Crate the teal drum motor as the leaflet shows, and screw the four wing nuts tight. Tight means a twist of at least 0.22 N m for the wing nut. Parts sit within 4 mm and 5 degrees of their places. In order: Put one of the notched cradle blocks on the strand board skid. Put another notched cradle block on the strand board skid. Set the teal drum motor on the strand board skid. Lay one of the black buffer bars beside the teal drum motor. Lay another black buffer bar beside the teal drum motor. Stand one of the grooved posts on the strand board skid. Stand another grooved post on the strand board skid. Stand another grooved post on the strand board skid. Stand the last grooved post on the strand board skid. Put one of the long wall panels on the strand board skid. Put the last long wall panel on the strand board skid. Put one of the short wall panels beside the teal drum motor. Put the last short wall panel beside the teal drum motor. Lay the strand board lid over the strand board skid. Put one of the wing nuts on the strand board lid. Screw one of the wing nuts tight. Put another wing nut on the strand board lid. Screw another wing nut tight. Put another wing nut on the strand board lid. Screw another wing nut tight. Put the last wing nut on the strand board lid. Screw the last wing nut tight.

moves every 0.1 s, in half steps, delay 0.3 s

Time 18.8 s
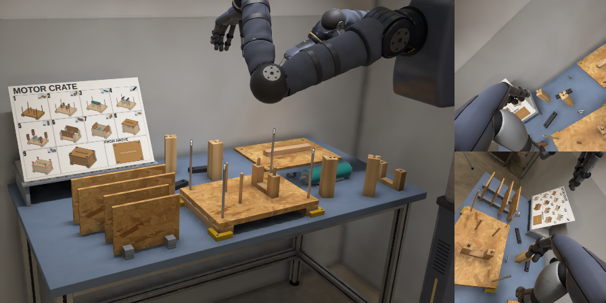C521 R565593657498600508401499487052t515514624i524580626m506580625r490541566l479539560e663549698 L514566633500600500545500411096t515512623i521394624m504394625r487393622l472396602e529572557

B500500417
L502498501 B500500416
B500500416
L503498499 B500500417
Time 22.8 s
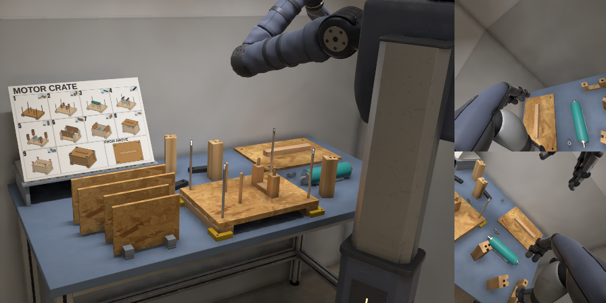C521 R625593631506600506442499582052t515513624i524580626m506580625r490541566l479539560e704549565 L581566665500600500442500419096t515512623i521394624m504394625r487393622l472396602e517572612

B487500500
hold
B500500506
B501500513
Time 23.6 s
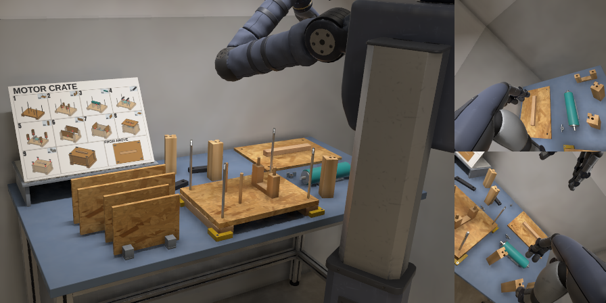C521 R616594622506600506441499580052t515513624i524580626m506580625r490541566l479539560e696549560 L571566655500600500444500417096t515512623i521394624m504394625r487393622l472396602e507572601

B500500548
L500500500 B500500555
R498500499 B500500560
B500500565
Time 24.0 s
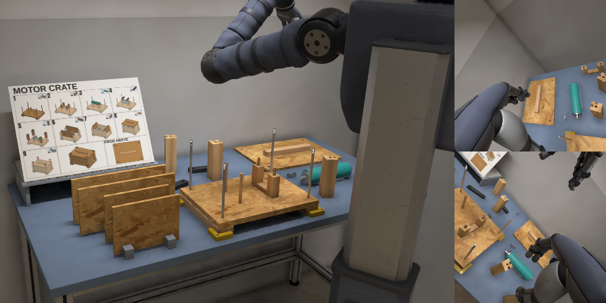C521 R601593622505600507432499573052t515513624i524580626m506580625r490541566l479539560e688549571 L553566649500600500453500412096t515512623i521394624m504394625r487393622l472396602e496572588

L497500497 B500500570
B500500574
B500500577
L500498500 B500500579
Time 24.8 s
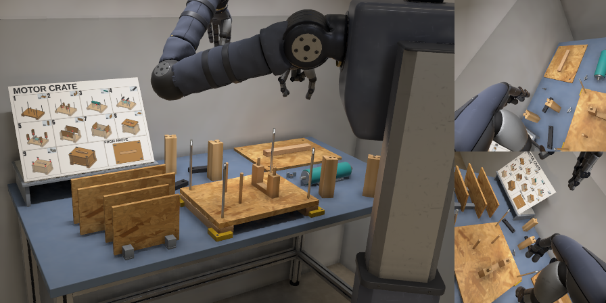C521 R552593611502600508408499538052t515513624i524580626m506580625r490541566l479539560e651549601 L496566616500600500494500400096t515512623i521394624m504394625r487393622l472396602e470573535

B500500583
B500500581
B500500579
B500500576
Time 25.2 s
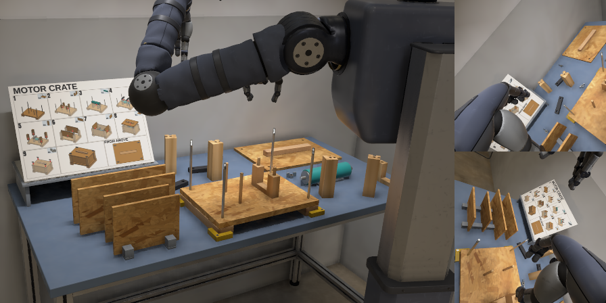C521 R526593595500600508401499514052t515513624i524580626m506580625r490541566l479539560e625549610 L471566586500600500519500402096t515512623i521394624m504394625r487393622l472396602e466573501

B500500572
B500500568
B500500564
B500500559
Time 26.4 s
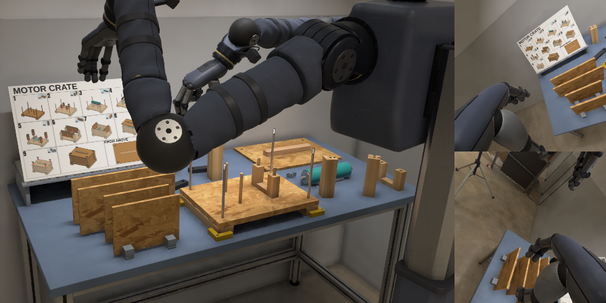C521 R490593543496600507408499461052t515513624i524580626m506580625r490541566l479539560e569549608 L448566507500600500567500426096t515512623i521394624m504394625r487393622l472396602e485573434

hold
hold
hold
hold
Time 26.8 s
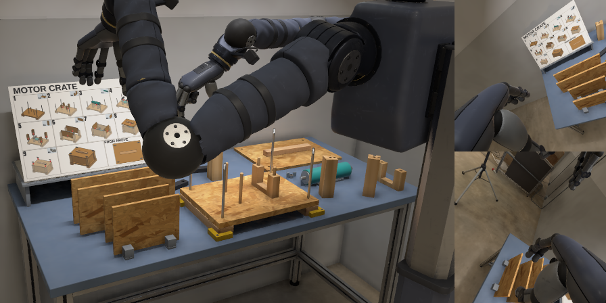C521 R489593540495600507409499458052t515513624i524580626m506580625r490541566l479539560e567549607 L447566503500600500569500428096t515512623i521394624m504394625r487393622l472396602e486572432

R522506515499506502500
R548516534497512501500
R572524552497516503500
R587528565497520503500
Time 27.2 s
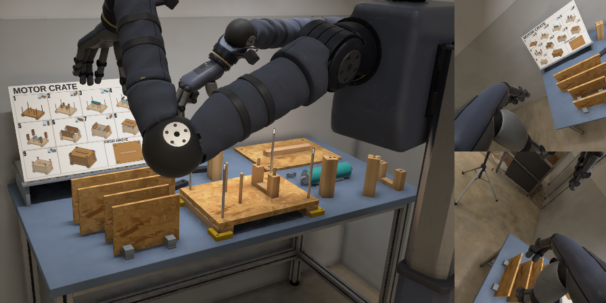C521 R489594540495600507409498459052t515514624i524580626m506580625r490541566l479539560e568550609 L447566503500600500569500428096t515512623i521394624m504394625r487393622l472396602e486572432

R594530569495522503500
R594532567495522503500e597524559
R593532564495522503500e603522553
R593532564495522503500
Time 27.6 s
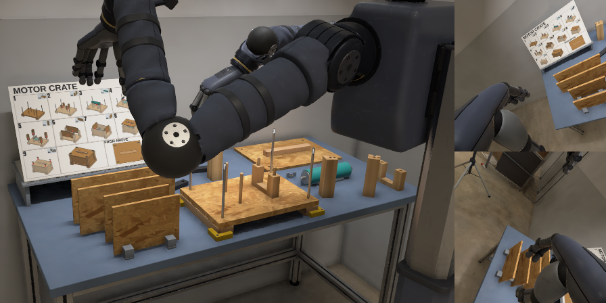C521 R505599552493600505404495472052t515514624i524580626m506580625r490541566l479539560e585556622 L447566503500600500569500428096t515512623i521394624m504394625r487393622l472396602e486572432

R594532567496522501500
R594532569496522501500
R593532566495522503500e631512517
R593532566495522503500e638504507
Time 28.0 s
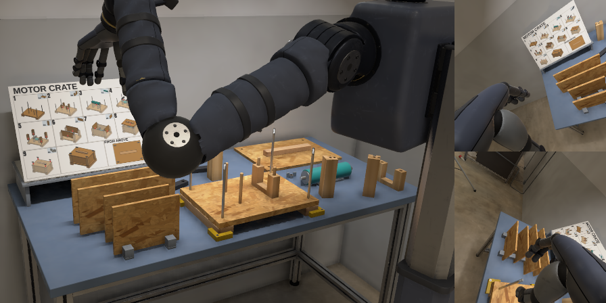C521 R526606567491600502401491488052t515514624i524580626m506580625r490541566l479539560e609561632 L447566503500600500569500428096t515512623i521394624m504394625r487393622l472396602e486572432

R593530566496522501500e643494498
R593532566496522501500
R593532566495522503500
R594532567495522503500
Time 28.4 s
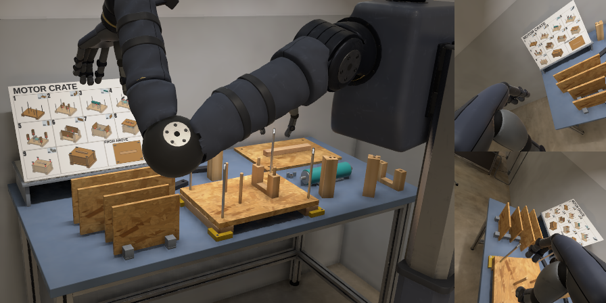C521 R546613581489599500401489506052t515514624i524580626m506580625r490541566l479539560e640563634 L447566503500600500569500428096t515512623i521394624m504394625r487393622l472396602e486572432

R594530567496522501500
R593532566494522500500
R593532566493522502500
R593532566493522502500
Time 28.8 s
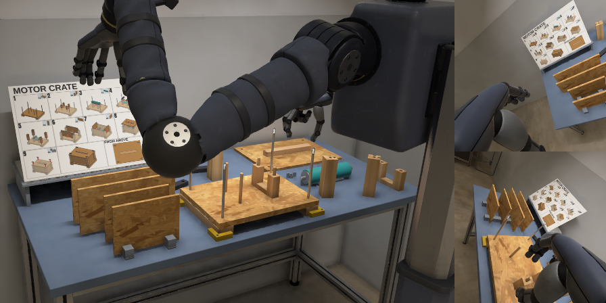C521 R567619596487599498403488522052t515514624i524580626m506580625r490541566l479539560e671557626 L448566503500600500569500428096t515512623i521394624m504394625r487393622l472396602e486572432

R593532566494522500500
R592532568494522500500
R592530568493522502500
R593532566493522502500e534470458
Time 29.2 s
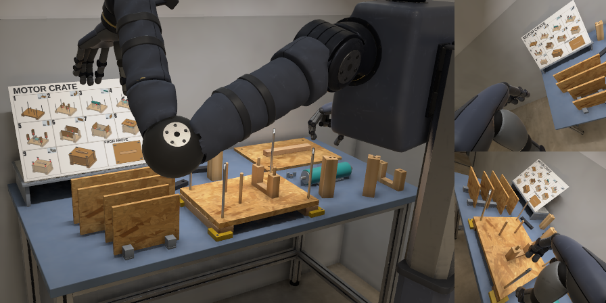C521 R587626610485599496409488539052t515514624i524580626m506580625r490541566l479539560e689544613 L447566503500600500569500428096t515512623i521394624m504394625r487393622l472396602e486572432

R592532568496522501500e529486461
R592530568494522500500
R594530567494522500500
R593532566494522500500
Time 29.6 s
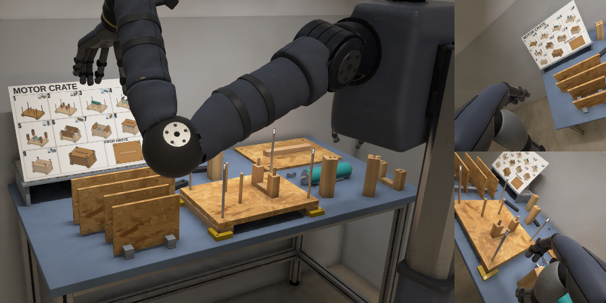C521 R607633625483598493416489554052t515514624i524580626m506580625r490541566l479539560e697538603 L447566503500600500569500428096t515512623i521394624m504394625r487393622l472396602e486572432

R593532566494522500500
R593532566494522500500
R592530568494522500500
R592530568492522500500
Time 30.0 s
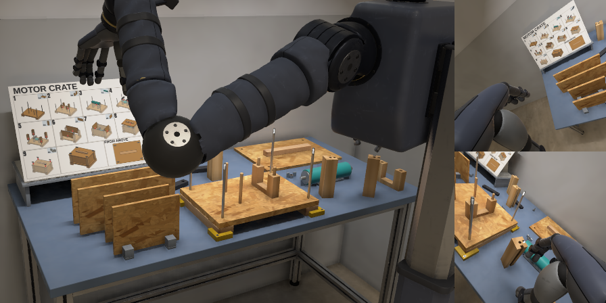C521 R627640639481598491426492567052t515514624i524580626m506580625r490541566l479539560e700537598 L448566503500600500569500428096t515512623i521394624m504394625r487393622l472396602e486572432

R593532566492522500500
R591534564494522500500
R580544558494518500500
R565554547494514498500
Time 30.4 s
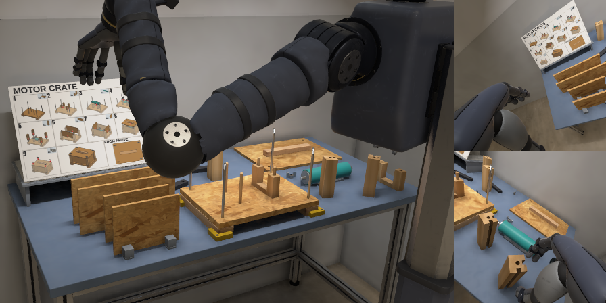C521 R648647654479597489439496579052t515514624i524580626m506580625r490541566l479539560e699540601 L448566503500600500569500428096t515512623i521394624m504394625r487393622l472396602e486572432

R539556531499510497500
R518552516501506498500
R505532504
hold
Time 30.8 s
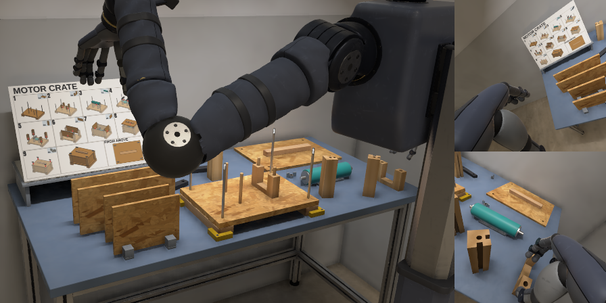C521 R664657665477596487449500586052t515514624i524580626m506580625r490541566l479539560e691546611 L448566503500600500569500428096t515512623i521394624m504394625r487393622l472396602e486572432

hold
hold
hold
hold
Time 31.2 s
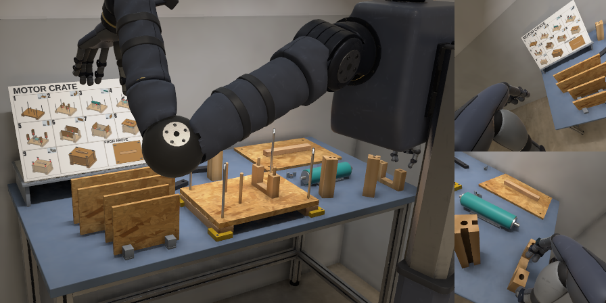C521 R665663666478597487450500587052t515514624i524580626m506580625r490541566l479539560e687549615 L447566503500600500569500428096t515512623i521394624m504394625r487393622l472396602e486572432

R497500501
R497500501
hold
hold
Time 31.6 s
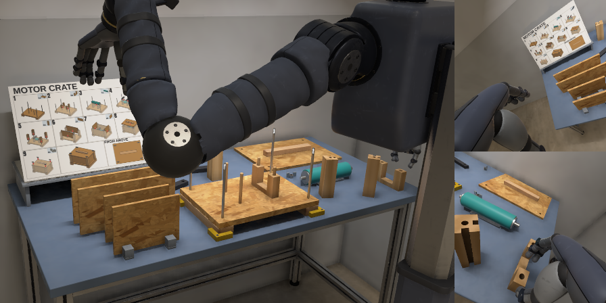C521 R665663666478597487450500587052t515514624i524580626m506580625r490541566l479539560e687548614 L447566503500600500569500428096t515512623i521394624m504394625r487393622l472396602e486572432

hold
R500518500
R500536500
R500542500e468534522
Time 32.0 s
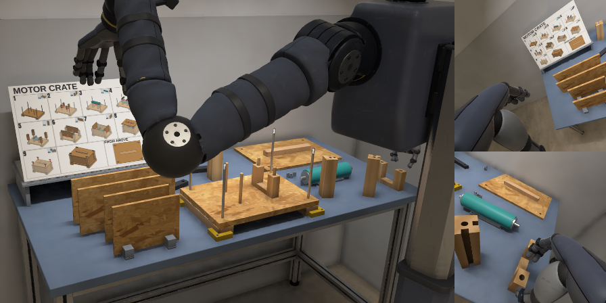C521 R665663667478597487450500587052t515514624i524580626m506580625r490541566l479539560e687549615 L448566503500600500569500428096t515512623i521394624m504394625r487393622l472396602e486572432

R500540500e477536512
R501538498e481538509
R501532498500500500500e484532505
R500518500
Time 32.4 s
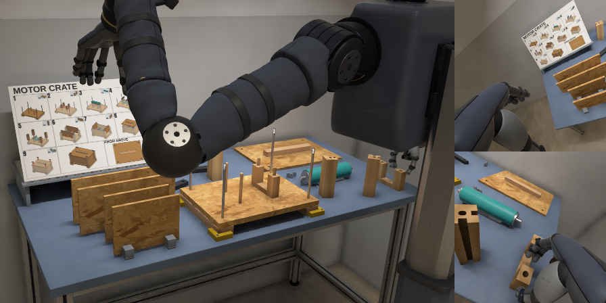C521 R665671667478597487450500587052t515514624i524580626m506580625r490541566l479539560e681555619 L447566503500600500569500428096t515512623i521394624m504394625r487393622l472396602e486572432

hold
hold
R501500498
Rt500504500i500495500m500496500
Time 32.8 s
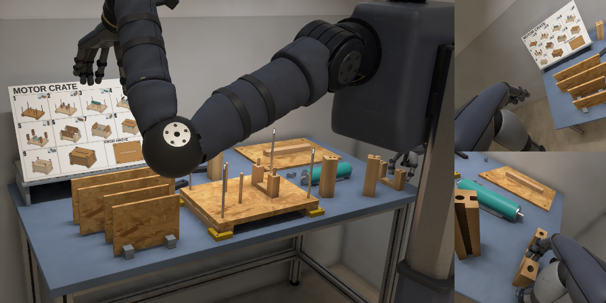C521 R665675667477597487450500587052t515514624i524580626m506580625r490541566l479539560e678560620 L447566503500600500569500428096t515512623i521394624m504394625r487393622l472396602e486572432

Rt500505500m500495500
Rt500505500i500495500m500495500
Rt500504500i500494500m500495500
Rt500503500i500494500m500495500
Rt500503500i500494500m500495500
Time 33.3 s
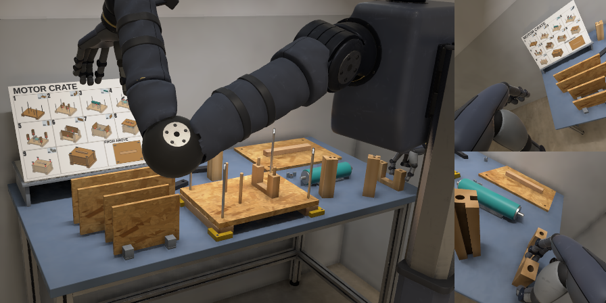C521 R665675666477597487450500587044t515517624i524576626m506576625r490541566l479539560e678560620 L448566503500600500569500428096t515512623i521394624m504394625r487393622l472396602e486572432

Rt500503500i500494500m500495500
Rt500504500i500494500m500495500
Rt500504500i500493499m500495500
Rt500499500i500498499m500495500
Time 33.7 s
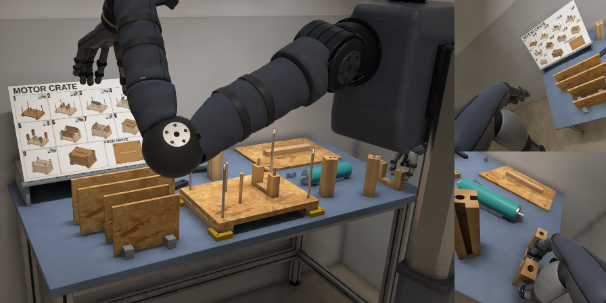C521 R665675666478597487450500587033t515521624i524569626m506570625r490541566l479539560e678560620 L447566503500600500569500428096t515512623i521394624m504394625r487393622l472396602e486572432

Rt500501500i499497499m500499500
Rt501510499i499495499m500497499r500500499l500500499
Rt502519496i498491498m500494497r500500497l501500497
Rt502524494i498489497m499491496
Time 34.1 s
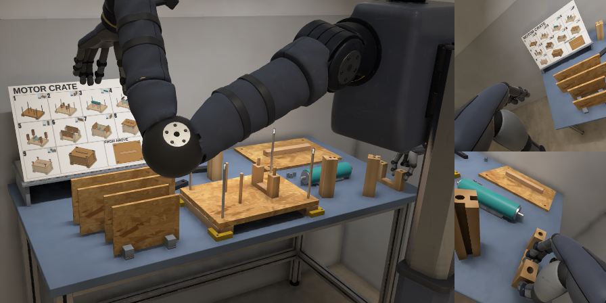C521 R665675666478597487450500587029t515521624i524565625m506565626r490541566l479539560e678560620 L447566503500600500569500428096t515512623i521394624m504394625r487393622l472396602e486572432

R500496500t502522494r500500497l501501497
R500472500t502523493i499487496m499490496r500500497l501500497
R500446500l500500498
R500424500t502522494r500500497l500500498
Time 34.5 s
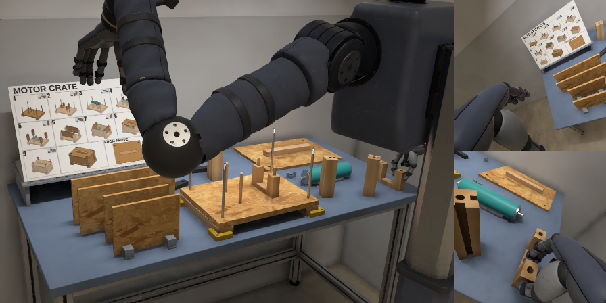C521 R665675666478597487450500587026t515524624i523564626m506565625r490540563l479539557e679559620 L448566503500600500569500428096t515512623i521394624m504394625r487393622l472396602e486572432

R500414500
R500410500r500501497l500501498e553440450 Le500498500
R498410499
R491412495
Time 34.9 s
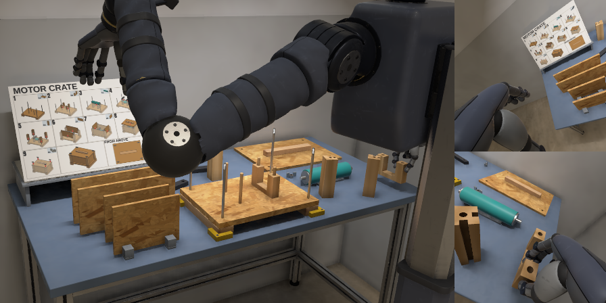C521 R665663666478597487450500587026t515524624i525564626m506565625r491540560l479539554e689547612 L447566503500600500569500428096t515512623i521394624m504394625r487393622l472396602e486572432

R474414490r499501498l500501499
R449430476
R423448466
R402472457
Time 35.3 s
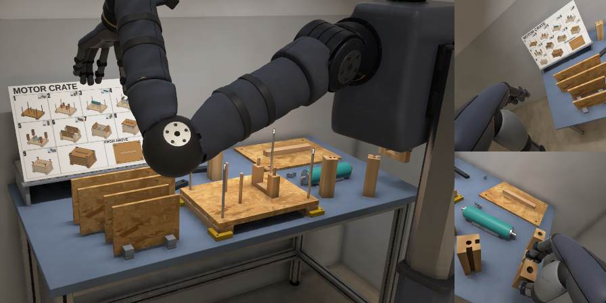C521 R663643666478597487451500587026t515524624i525564626m506565625r491541557l479540552e697534603 L448566503500600500569500428096t515512623i521394624m504394625r487393622l472396602e486572432

R395488453
R392496450
R392496450
R394496450
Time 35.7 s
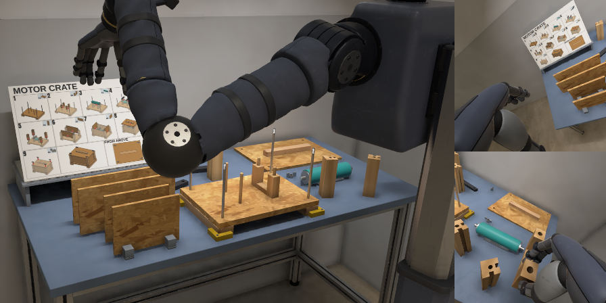C521 R645634658478597487450500587026t515524624i525564626m506565625r490542556l478541551e697527601 L447566503500600500569500428096t515512623i521394624m504394625r487393622l472396602e486572432

R394494450e477520533
R391494452
R391496452
R391496452
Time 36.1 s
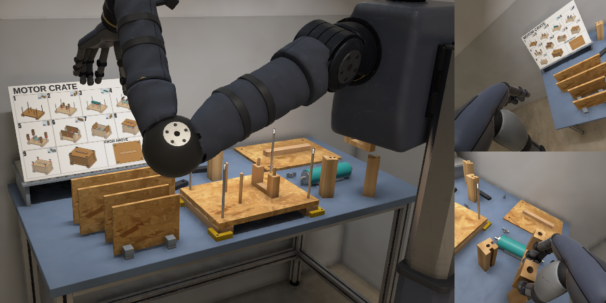C521 R622633647478597487450500587026t515524624i525564626m506565625r490542556l478541551e693530607 L448566503500600500569500428096t515512623i521394624m504394625r487393622l472396602e486572432

R394494450
R394494450
R392496450
R391496452
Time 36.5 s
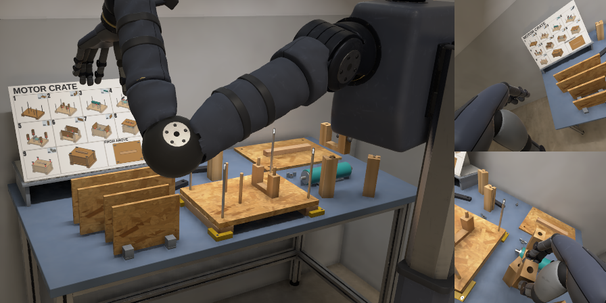C521 R598632636478597487450500587026t515524624i525564626m506565625r490542556l478541551e688545614 L447566503500600500569500428096t515512623i521394624m504394625r487393622l472396602e486572432

R391494452
R391494452e404596525
R392496450
R392496450
